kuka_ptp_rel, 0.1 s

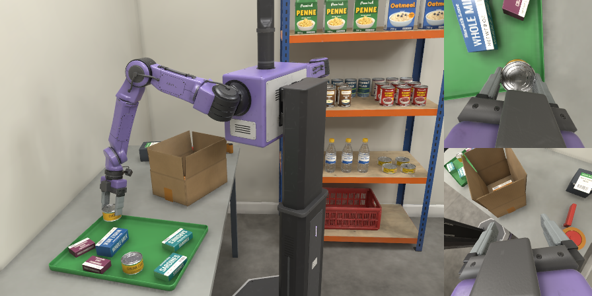R joints 81 95 91 122 -34 -65 -47, 425 -267 299, 20 71 -67, 96 -26 0, 94. L joints 118 19 -12 96 -33 -22 112, 449 466 76, -1 26 -97, 100 4 0, 65. Torso joints 826. Base. Camera -673 1216 777, 57 -74 -35, -80 -60 -4

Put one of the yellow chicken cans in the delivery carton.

R: PTP_REL {A1 0.02, A2 0.21, A3 -0.01, A4 -0.09, A5 0.33, A6 -0.19, A7 -0.27}
R: GRIP(93.6)
L: PTP_REL {A1 4.06, A2 -2.93, A3 -0.48, A4 5.26, A5 -3.07, A6 0.63, A7 5.64}
L: GRIP(60.8)
